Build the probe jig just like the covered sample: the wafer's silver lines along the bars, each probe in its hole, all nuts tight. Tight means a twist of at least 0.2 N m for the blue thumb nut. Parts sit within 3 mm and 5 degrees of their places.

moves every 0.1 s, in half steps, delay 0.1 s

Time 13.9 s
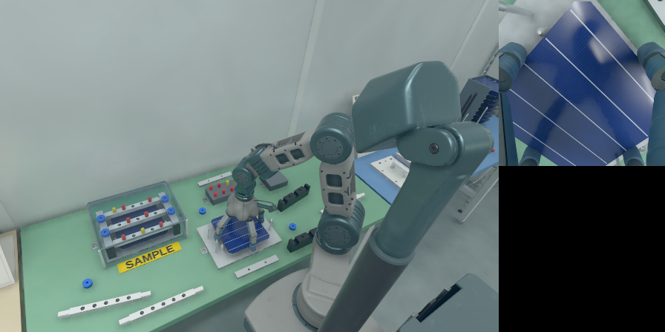C540 R514720425500600500414500449155t500413659i587500659m500587659r413500659e560604404

R500514500
hold
hold
R500500500
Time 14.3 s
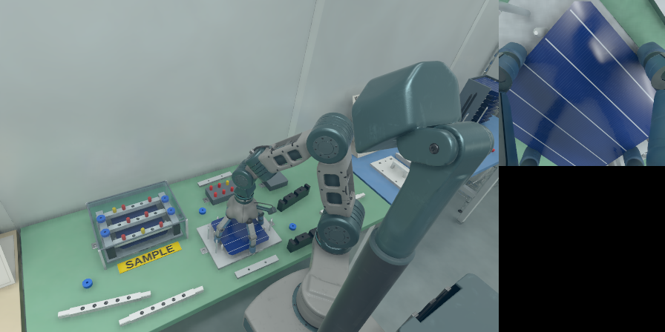C540 R514722425500600500414500449155t500413659i587500659m500587659r413500659e559604405

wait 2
Rt500502500i497500501m500497501r503500501
Rt500501500i499500500m500501500r499500500
Rt500498500i502500500m500502500r498500500
Rt500497500i503500500m500503500r497500500
hold
R500498500t500498500i502500500m500502500r498500500
R500488500t500498500i502500500m500502500r498500500
R500478500t500497499i502500499r498500499
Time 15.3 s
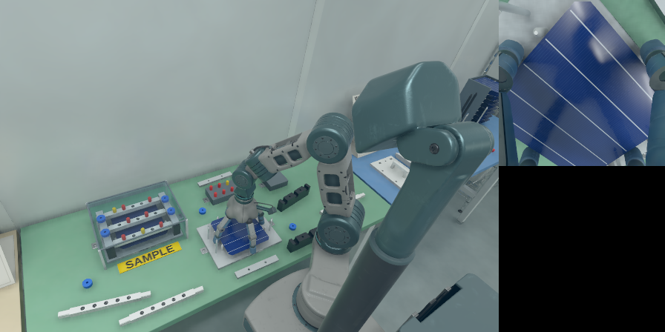C540 R514722425500600500414500449160t500410658i591500659m500591658r409500658e559604405

R500474500i502500499m500502499r498500499
R500476500
R500486500
hold
